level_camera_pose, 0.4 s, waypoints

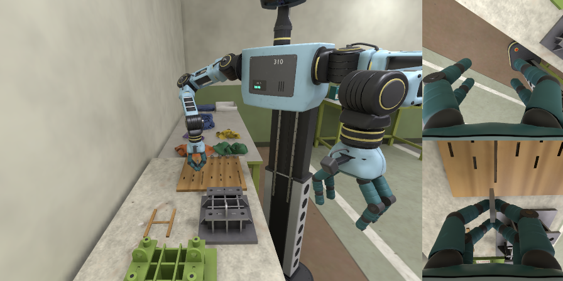R -78 464 897, 3 100 0, 100 -3 -1, 0, tips 18 -8 130, 19 7 130, -19 5 129, -19 -4 130. L 253 271 339, 0 100 0, -48 0 88, 63, tips 19 39 131, 19 -40 131, -19 -40 131, -19 40 131. Base. Camera 583, -1 35 94, 100 3 0
R480616474503600500600497499000t500500500i500500500m500500500r500500500 L563568335500600500452500588063t500500500i500500500m500500500r500500500 B500500500

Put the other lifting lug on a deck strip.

R501614446505600499600495499000t500524485i500464472m500466473r500535472
